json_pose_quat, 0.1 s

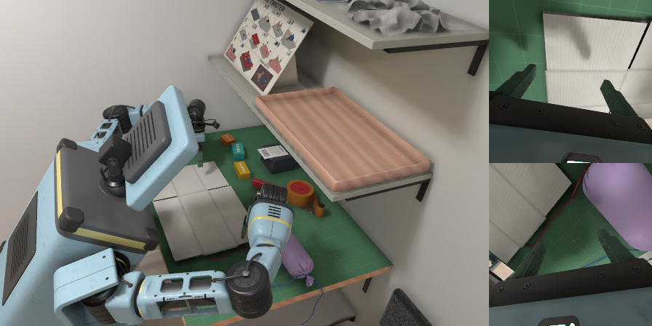R 544 -88 926, -2 20 -98, 86 -50 -12, 90. L 495 441 888, -1 -17 -99, -12 -98 17, 110. Base. Camera 108 -903 1861, 33 75 -58, 93 -36 7
{"right": {"position": [0.544, -0.088, 0.926], "rotation": [0.093, -0.864, -0.492, -0.043], "gripper": 0.090}, "left": {"position": [0.495, 0.441, 0.888], "rotation": [0.086, 0.995, -0.060, 0.002], "gripper": 0.110}, "base": [0.000, 0.000, 0.000]}

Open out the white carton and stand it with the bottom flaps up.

{"right": {"position": [0.537, -0.082, 0.925], "rotation": [0.075, -0.938, -0.338, -0.029]}, "left": {"position": [0.501, 0.460, 0.887], "rotation": [0.089, 0.996, 0.010, 0.005]}}
